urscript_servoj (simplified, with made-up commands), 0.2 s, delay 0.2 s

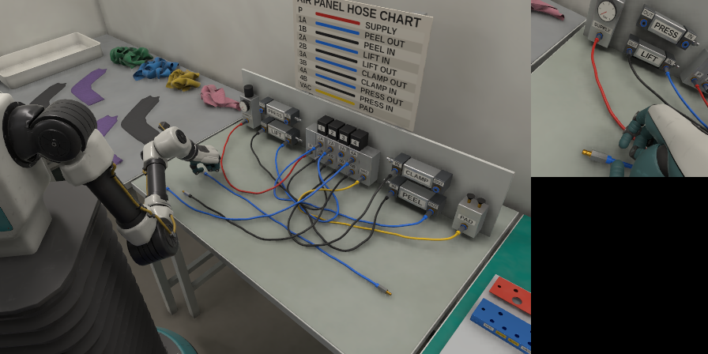R joints -5 17 113 -12 -80 69, 414 -369 24, 18 11 -98, 51 -86 0, 6, tips 17 32 107, 18 63 108, 7 43 75, -10 40 66, -21 39 59. Torso joints 359. Base. Camera -677 -557 854, 78 0 -63, -6 -100 -7
servoj([-0.0790, 0.2891, 1.9687, -0.2163, -1.3990, 1.1986])
rq_move(238)
set_thumb([0.017, 0.032, 0.107])
set_index([0.018, 0.063, 0.108])
set_middle([0.007, 0.043, 0.075])
set_ring([-0.010, 0.040, 0.066])
set_little([-0.021, 0.039, 0.059])
set_torso([0.359])
set_base([0.000, 0.000, 0.0000])

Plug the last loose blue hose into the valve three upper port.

servoj([-0.0907, 0.2785, 1.9121, -0.2255, -1.3296, 1.2052])
rq_move(237)
set_index([0.017, 0.063, 0.108])
set_middle([0.007, 0.044, 0.074])
set_little([-0.022, 0.039, 0.059])
set_base([0.000, 0.000, -0.0002])
